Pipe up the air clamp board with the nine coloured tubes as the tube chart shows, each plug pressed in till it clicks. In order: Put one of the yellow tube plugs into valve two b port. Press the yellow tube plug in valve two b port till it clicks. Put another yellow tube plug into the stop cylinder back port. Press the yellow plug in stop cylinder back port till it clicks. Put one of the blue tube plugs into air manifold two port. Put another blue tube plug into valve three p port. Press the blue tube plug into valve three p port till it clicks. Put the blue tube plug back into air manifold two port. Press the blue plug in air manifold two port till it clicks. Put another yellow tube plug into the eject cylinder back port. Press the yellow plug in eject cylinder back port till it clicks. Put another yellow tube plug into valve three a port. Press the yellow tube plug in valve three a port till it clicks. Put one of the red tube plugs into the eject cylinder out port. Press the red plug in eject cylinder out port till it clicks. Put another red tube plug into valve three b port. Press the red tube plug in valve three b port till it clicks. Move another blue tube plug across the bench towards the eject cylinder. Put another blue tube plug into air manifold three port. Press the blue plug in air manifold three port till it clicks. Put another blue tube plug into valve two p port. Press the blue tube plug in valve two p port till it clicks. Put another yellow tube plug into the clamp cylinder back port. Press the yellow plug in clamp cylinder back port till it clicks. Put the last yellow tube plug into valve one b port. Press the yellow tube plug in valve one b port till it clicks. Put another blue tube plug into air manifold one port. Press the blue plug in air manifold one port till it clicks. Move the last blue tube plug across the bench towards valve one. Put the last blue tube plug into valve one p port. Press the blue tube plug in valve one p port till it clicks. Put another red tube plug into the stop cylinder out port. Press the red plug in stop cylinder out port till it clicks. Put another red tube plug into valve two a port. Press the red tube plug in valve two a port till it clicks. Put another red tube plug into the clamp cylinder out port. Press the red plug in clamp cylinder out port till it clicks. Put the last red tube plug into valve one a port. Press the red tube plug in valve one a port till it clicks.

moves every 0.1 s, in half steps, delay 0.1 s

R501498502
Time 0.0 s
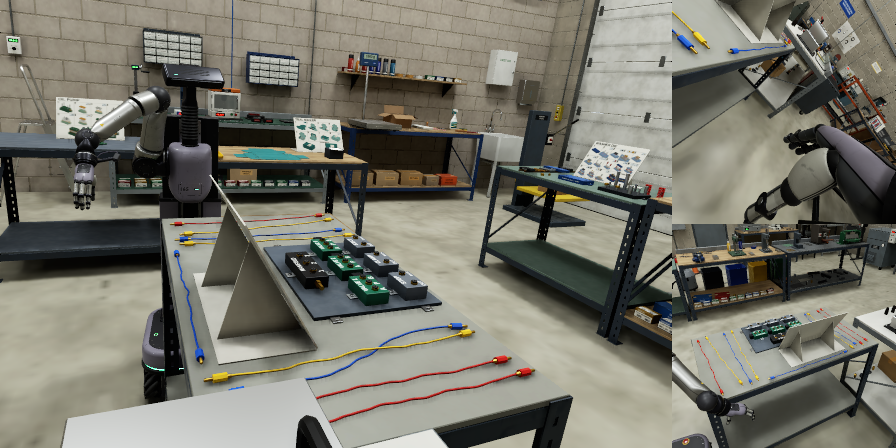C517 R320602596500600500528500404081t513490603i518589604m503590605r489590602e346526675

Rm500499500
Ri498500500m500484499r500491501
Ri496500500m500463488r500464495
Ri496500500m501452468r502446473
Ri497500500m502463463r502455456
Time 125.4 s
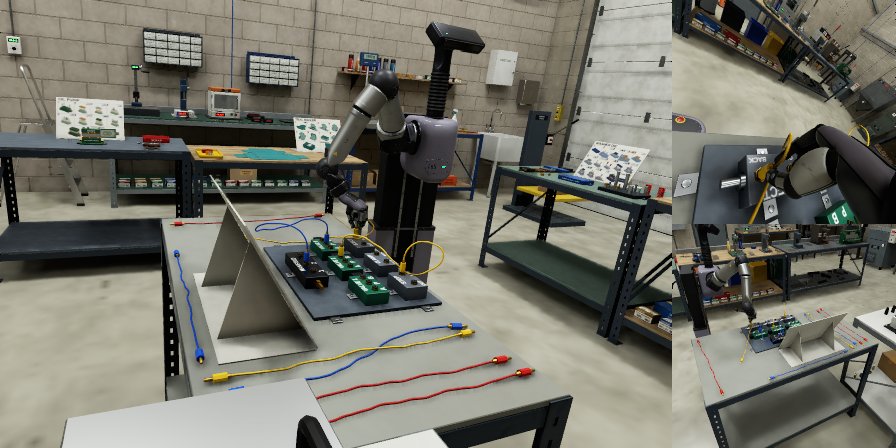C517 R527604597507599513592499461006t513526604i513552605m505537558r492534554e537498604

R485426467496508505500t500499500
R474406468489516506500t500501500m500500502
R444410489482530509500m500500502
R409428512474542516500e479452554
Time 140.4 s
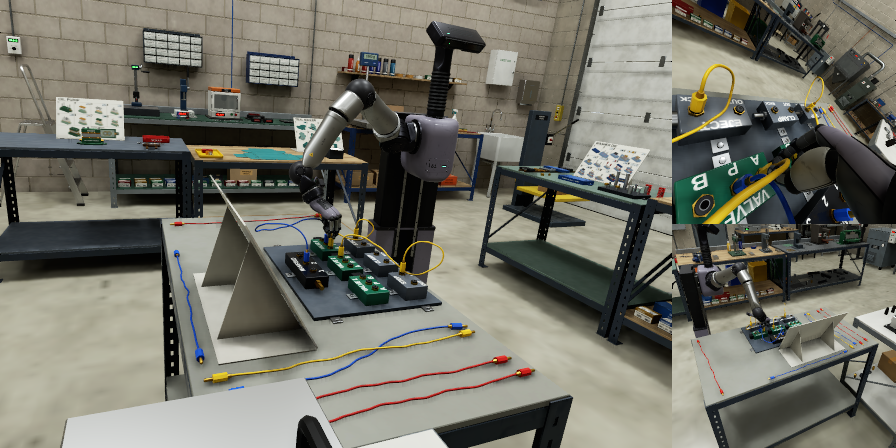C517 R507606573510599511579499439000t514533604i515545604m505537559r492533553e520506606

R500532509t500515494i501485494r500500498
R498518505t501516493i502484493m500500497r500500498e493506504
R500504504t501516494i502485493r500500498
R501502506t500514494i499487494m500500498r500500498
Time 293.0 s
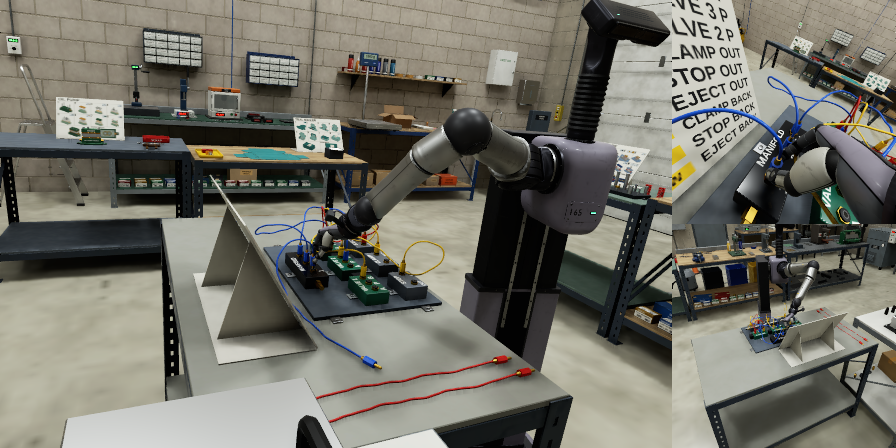C517 R496607527462591485462499593003t514529604i513551605m506538552r492536547e566517479

R497498499517500459500
hold
hold
hold
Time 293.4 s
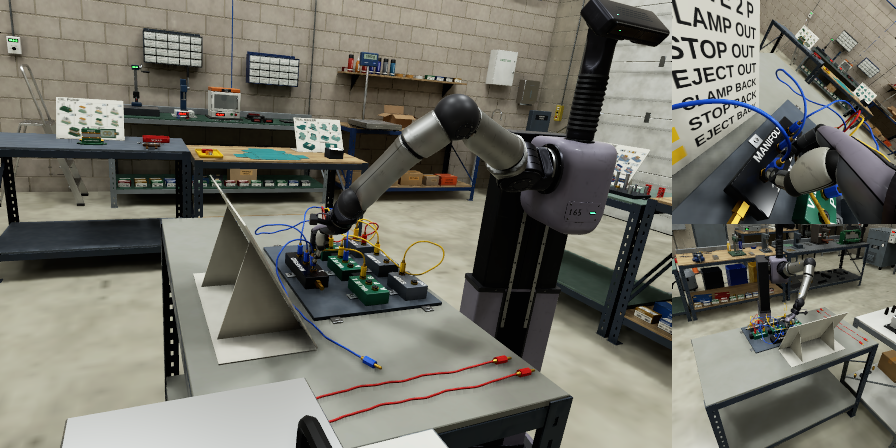C517 R496607527482598494462499593003t514529604i513551605m506538552r492536547e563511487

R505500502501500497500
hold
hold
R503500501
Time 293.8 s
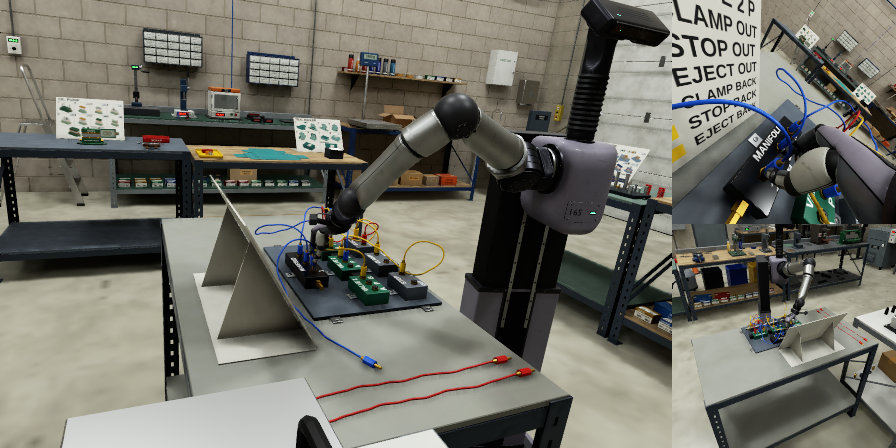C517 R496607527483598494462499592003t514529604i513551605m506538552r492536547e562511487

hold
Rt501519492i503481492
R505502502t501523490i504477490
R505506502t502523490
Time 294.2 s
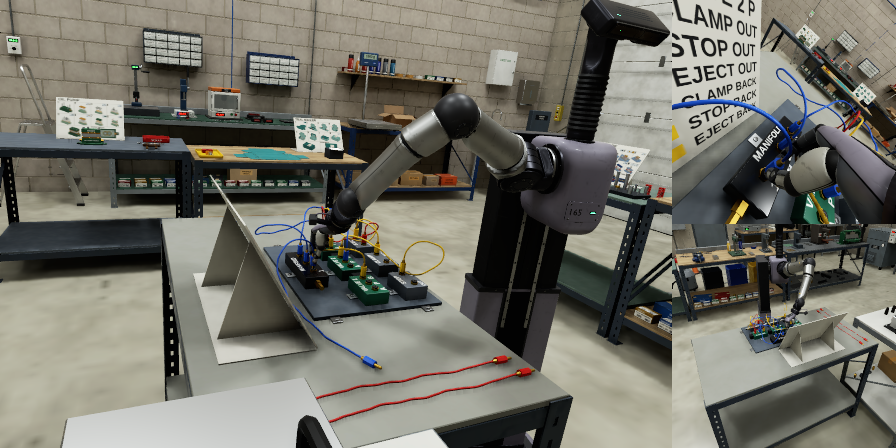C517 R496607527483598494462499592002t514530604i513551605m506538552r492536547e562511487

R505512502
R505518502t502523490i504477489
R504520500
R503516501
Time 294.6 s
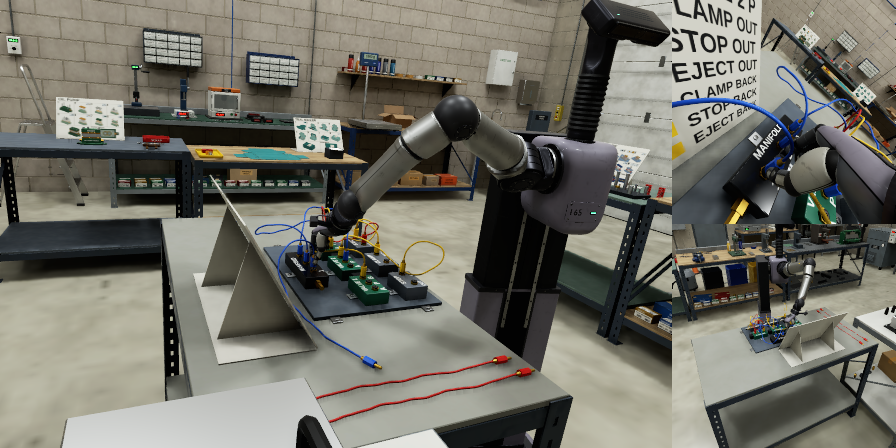C517 R497608527483598494462499592002t514530604i514550605m506538552r492536547e562512487

hold
hold
hold
R502506499t501521491i504479491m500499501r500500501
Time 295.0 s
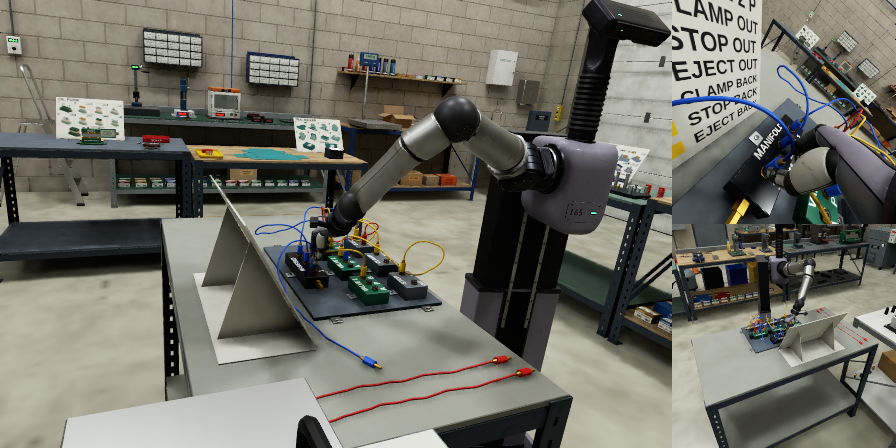C517 R497608527483598494462499592002t515530604i513550605m506538552r492536547e562512487

R502500499t499510496i502490496m499500502r500499504
R502498499t498497500i500502500m499497506r500499506
R502496499t498492501i499507501m499499508r500499506
R503492501t498491501i499507501r500499505
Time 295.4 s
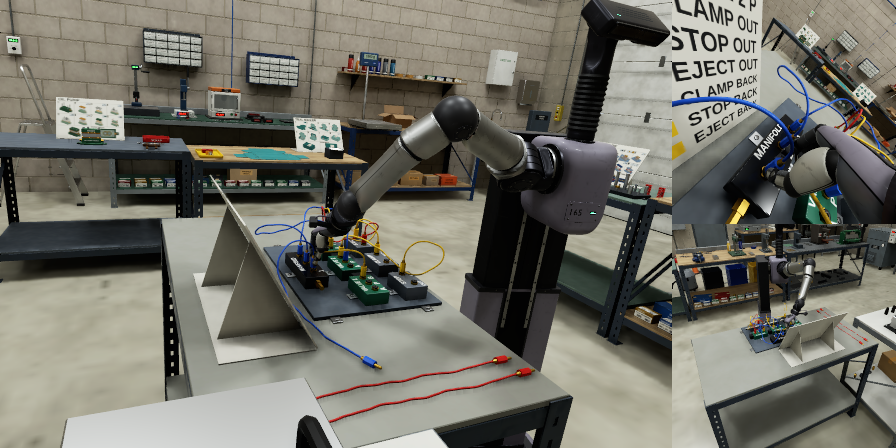C517 R496608527484598494462499592003t514528604i513552605m505536556r492535551e562512487

R503484501i499506500m500501504r500499504
R503478501t500497500i500502500m500500502
R503476501m500500502r500500501
R503480501t500501500i500499500
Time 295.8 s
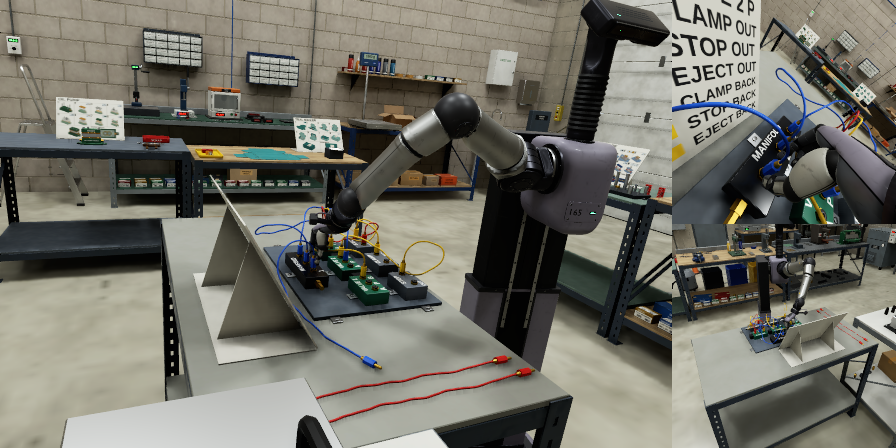C517 R497606527484598494462499592014t512521605i513558605m505536562r492534556e562510487

R503486501
R503492501
hold
hold
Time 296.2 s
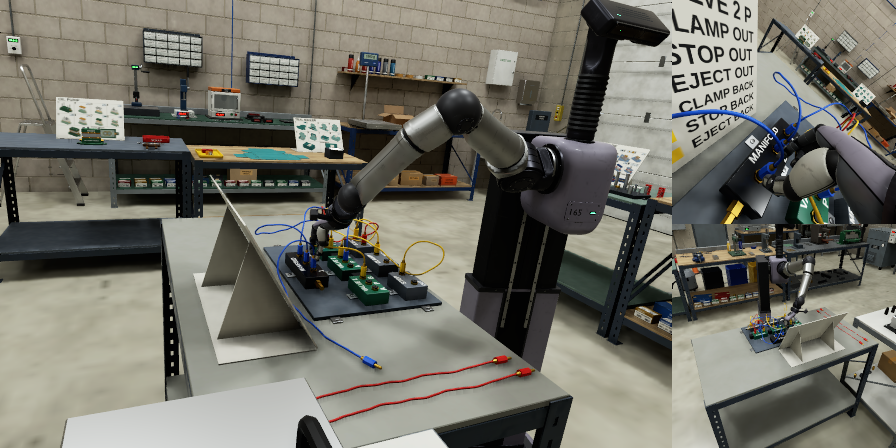C517 R497604527484598494462499593013t513522605i513558605m505536562r492534556e563508488

R502498499498500501500
hold
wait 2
Rt500506500i500495500
R502496499501500497500
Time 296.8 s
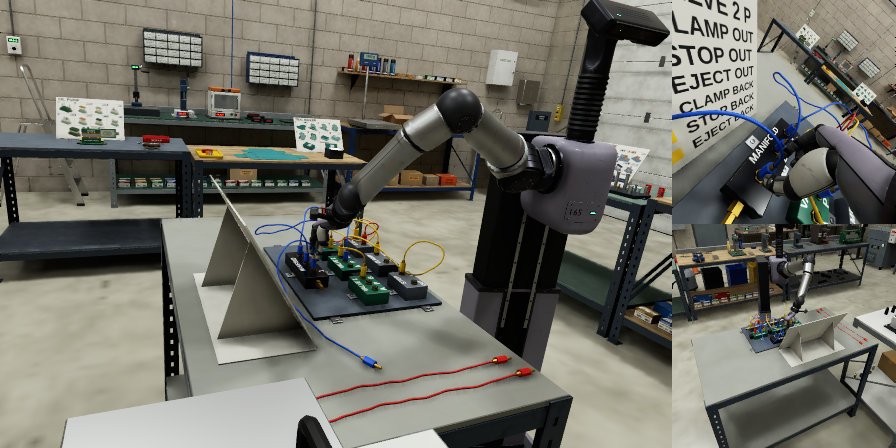C517 R497604527483598493462500593013t513522605i513558605m505536562r492534556e563508488

Ri500494500
Rt500505500i501494500
Rt500502499i500497499
R500500500t501510497i502491497m500500498r500500499
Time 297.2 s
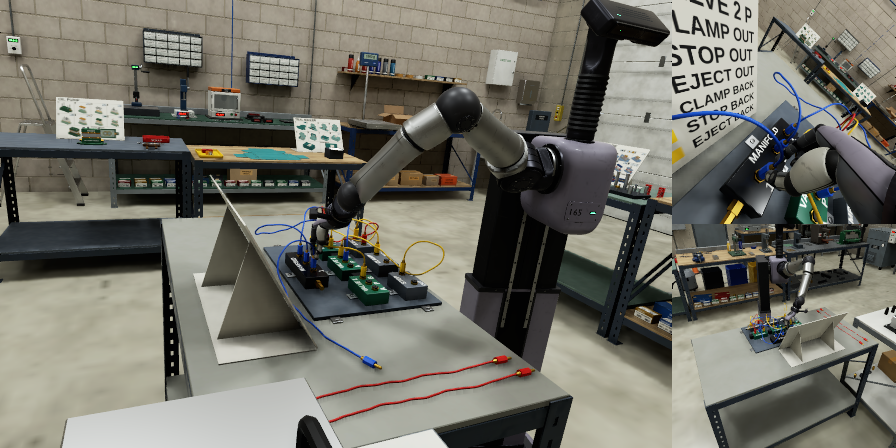C517 R497603527485599494462500593004t513528605i513552606m505536563r492534556e563508488

R500506500502500499500t500503499i500496499m500500499r499500500
R503514501t501510497i502489497m500500498r500500498
R504526500t502516493i503483493m500500497r500500497
R504536500t502520492i504481491
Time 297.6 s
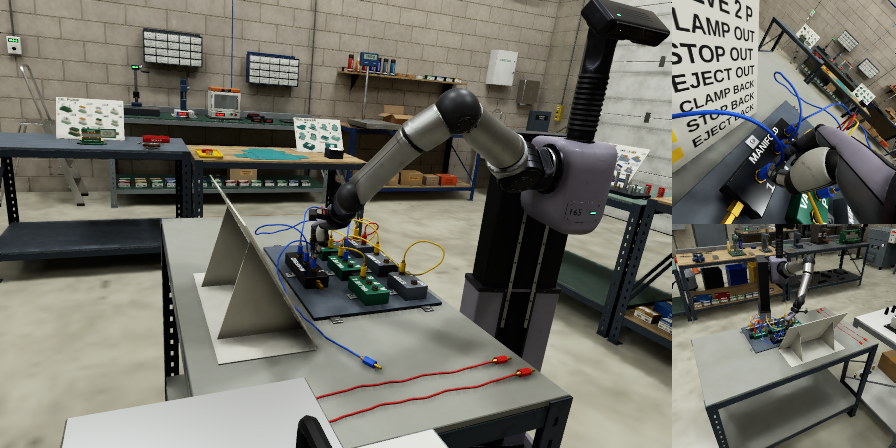C517 R496604527485599494462499593000t513532604i514547605m505536561r491534555e563508488

R504542498m500500497r500500498
R501540497t502519492m500500497r500500498
Rr500500498
R501534497m500500497r500500498
